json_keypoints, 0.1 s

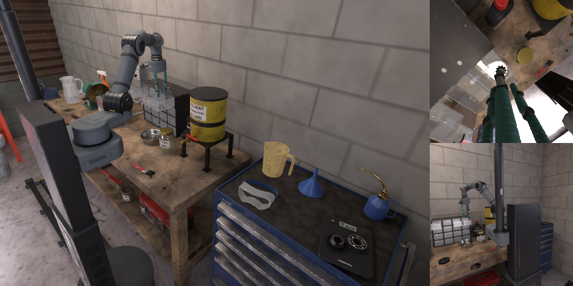R 579 244 326, 0 -3 -100, 1 -100 3, 43. Base. Camera -257 -972 841, 64 57 -51, 68 -73 4
{"arm": {"points": [579.0, 248.2, 445.6, 578.6, 276.0, 324.7, 579.0, 212.8, 326.6]}, "base": [0.0, 0.0, 0.000]}

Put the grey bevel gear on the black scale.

{"arm": {"points": [579.2, 247.9, 445.7, 579.1, 276.0, 324.8, 579.6, 212.8, 326.7]}, "base": [0.0, -0.1, 0.000]}
